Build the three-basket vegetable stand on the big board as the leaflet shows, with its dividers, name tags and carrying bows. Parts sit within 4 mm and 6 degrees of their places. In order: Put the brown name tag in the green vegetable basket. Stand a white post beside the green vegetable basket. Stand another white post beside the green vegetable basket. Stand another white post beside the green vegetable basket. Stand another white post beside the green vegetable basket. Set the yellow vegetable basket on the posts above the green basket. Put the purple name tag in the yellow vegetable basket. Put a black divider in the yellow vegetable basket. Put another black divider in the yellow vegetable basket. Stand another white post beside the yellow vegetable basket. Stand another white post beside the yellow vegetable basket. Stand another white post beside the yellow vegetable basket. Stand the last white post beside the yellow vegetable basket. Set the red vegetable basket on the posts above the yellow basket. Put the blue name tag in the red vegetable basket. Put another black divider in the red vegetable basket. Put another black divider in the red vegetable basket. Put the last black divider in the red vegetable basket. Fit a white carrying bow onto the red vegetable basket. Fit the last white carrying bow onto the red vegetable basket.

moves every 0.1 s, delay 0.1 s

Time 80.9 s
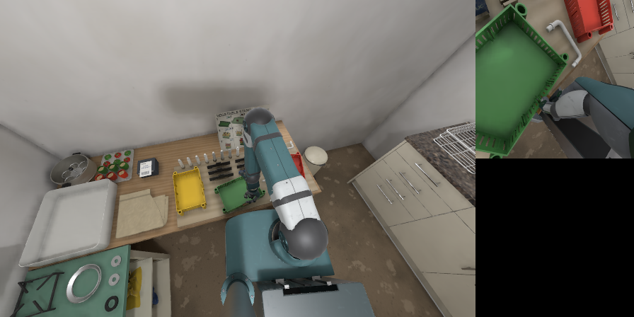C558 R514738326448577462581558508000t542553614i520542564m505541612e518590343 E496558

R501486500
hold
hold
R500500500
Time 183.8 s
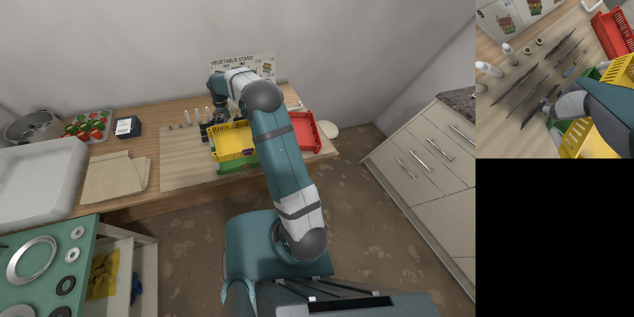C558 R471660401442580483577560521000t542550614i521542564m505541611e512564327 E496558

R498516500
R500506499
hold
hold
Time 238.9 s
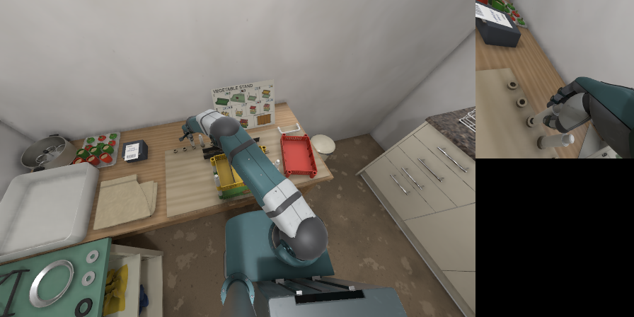C558 R429690408500600500440500580015t516531624i524561625m506560625e493588329 E496558

R520461476500501500500t500511497i499493498
R525460470t500512497m500494498
R528463467t501514496i499492498
R529466466m500493497
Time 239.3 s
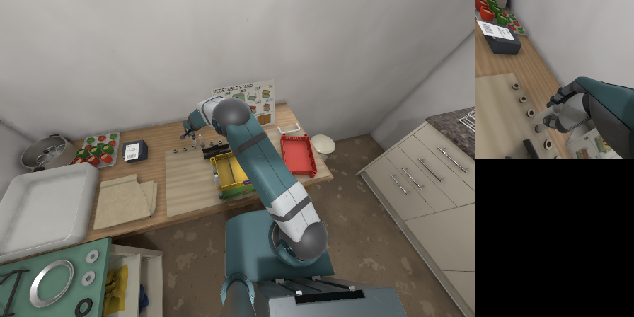C558 R437676398499600501440499580014t515531624i524560625m506560625e497570324 E496558

R529468465
R529469464
R530470463
R530471462499501499500
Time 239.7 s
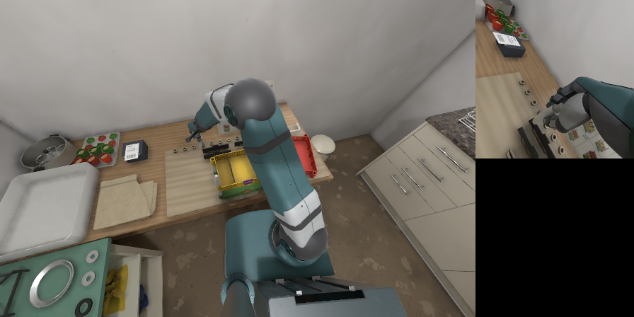C558 R450662383500600501441499580014t515531624i525560625m506560625e506551312 E496558

R531473462
R531478462
R529485464499501499500
R522497472
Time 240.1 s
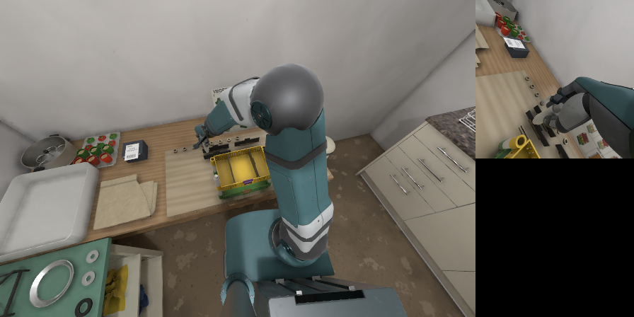C558 R464651365499600501442499581014t515531624i525560625m506560625e520535294 E496558

R515508482
R507509492
hold
hold
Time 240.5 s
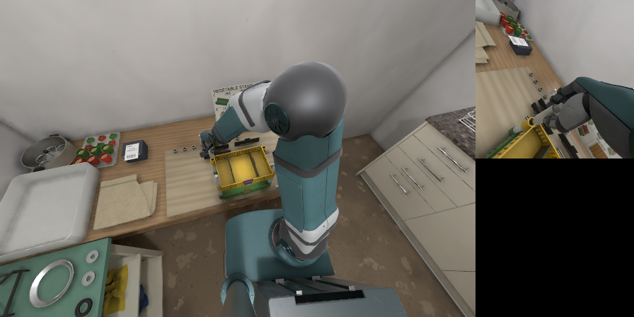C558 R468653360500600500442500581014t515531624i525560625m506560625e522534292 E496558

hold
hold
R499505498
R498509497500499500500
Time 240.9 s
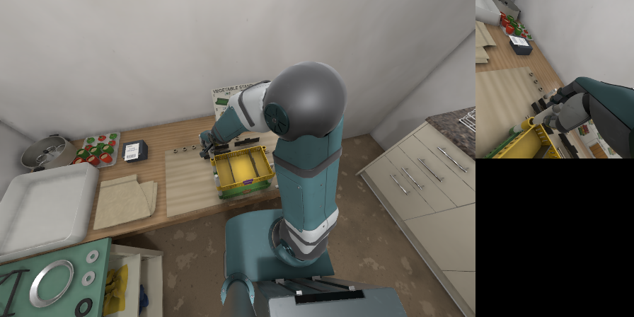C558 R468654360500600500442500581014t515531624i525560625m506560625e521534292 E496558

R498511498
R500511499
R500511500
R500510500
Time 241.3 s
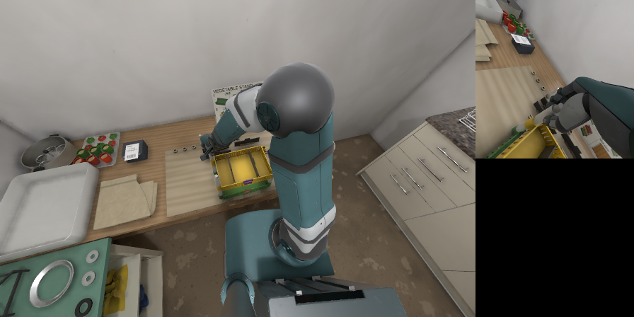C558 R468658359500600500441500581014t515531624i525560625m506560625e520536294 E496558

hold
hold
hold
Rt502511497i498494498m500495498
R500500500t501504499i499498499m500498499
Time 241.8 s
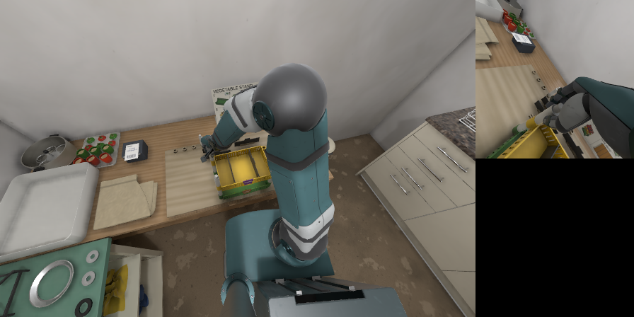C558 R468660359500600500441500581014t515531624i525560625m506560625e518537296 E496558

Rt500499500i500501500m500501500
Rt499497500i501503500m500503500
Rt500495500i500505500m500505500
Rt500489500i500512500m500513500
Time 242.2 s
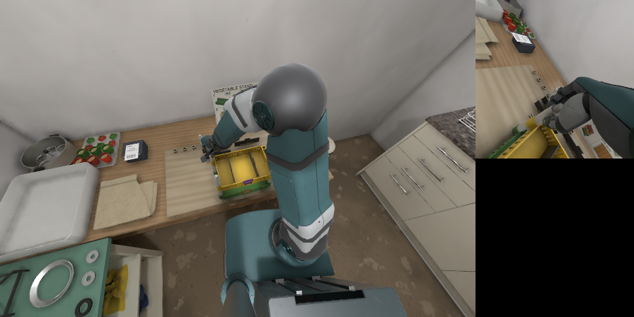C558 R468660359500600500441500581018t515529624i525562626m507561625e518537296 E496558

Rt500493500i499510500m500511500
Rm500506500
hold
hold
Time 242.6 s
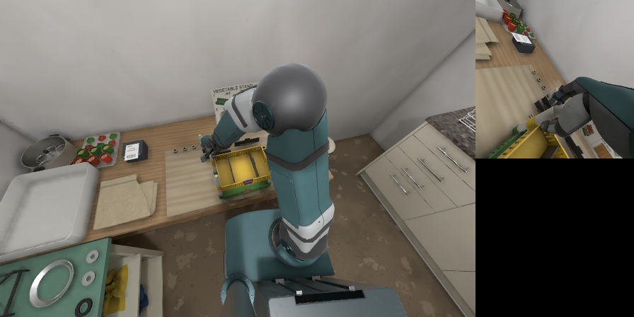C558 R468660359500600500441500581038t515520624i524573626m507573625e518537296 E496558

R500499500
R500490500
R500480500
R501474499
R500472501
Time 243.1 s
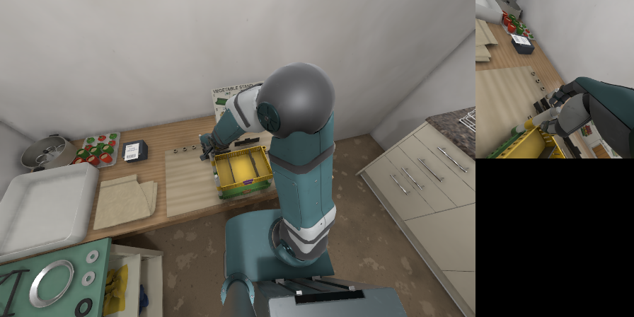C558 R468656359500600500441500581038t515520624i524573626m507573625e520535293 E496558

R495473511499501500500
R490478521499501499500
R485492532499501499500
R482505541499502499500
